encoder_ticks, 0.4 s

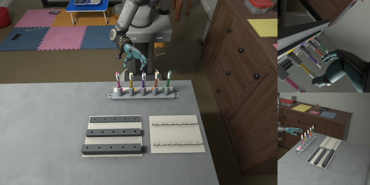R joints -19 40 -43 129 -39 -93 -58, 539 -42 114, 99 -16 0, 16 99 0, 59, tips 13 5 104, 20 74 105, 6 78 105. Torso joints 527. Base. Camera 1063 -21 602, -62 0 -79, 2 100 -2
1832,2508,1561,3518,1607,985,1384,59,13,5,104,20,74,105,6,78,105,527,0,0,2048

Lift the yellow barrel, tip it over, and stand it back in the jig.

1873,2602,1612,3428,1652,983,1389,24,13,23,104,20,56,105,5,59,105,527,0,0,2048
